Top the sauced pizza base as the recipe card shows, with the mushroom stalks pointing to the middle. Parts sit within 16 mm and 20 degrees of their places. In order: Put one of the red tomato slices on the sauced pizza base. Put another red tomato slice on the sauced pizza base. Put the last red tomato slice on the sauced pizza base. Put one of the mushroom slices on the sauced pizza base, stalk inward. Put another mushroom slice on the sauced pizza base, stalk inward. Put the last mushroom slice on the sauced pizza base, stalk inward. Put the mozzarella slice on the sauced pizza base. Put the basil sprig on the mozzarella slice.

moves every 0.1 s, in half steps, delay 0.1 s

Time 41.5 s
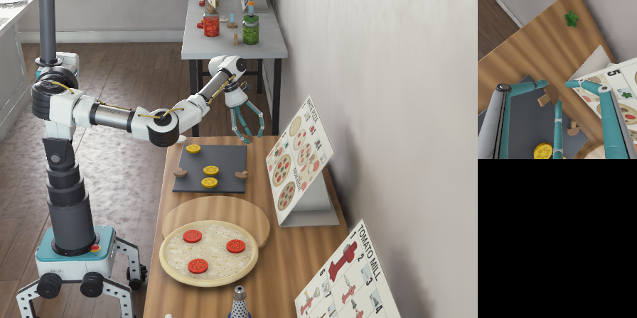C530 R514745720538592491530479407046t500469699i523513699m475517699e439701654

R482480377498512492500
R480480369498514492500
R478482368498514492500
R478484368496514491500
R478484368496514491500
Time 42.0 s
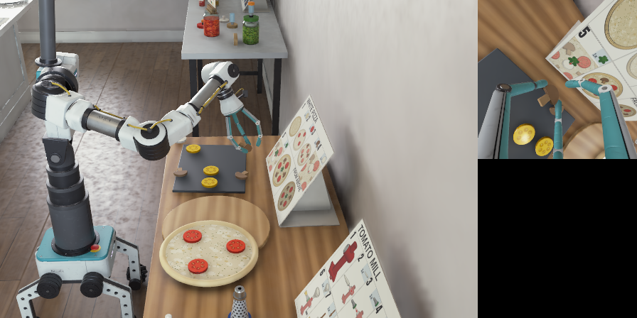C530 R511742695543589487520476405046t500469699i523513699m475517699e432702634

R478486368496514491500e440504409
R478488368496514491500
R478492368496514491500
R480492369496514491500
R478494368496514491500
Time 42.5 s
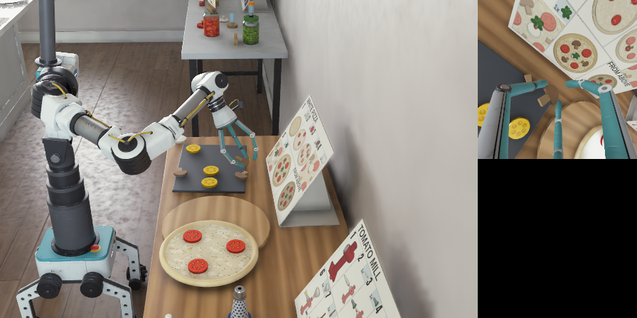C530 R507739666547586480509473404046t500469699i523513699m475517699e419702614

R478496368495514493500
R478496368495514493500
R480496369496512491500
R478496368496512491500
R478496368496514491500
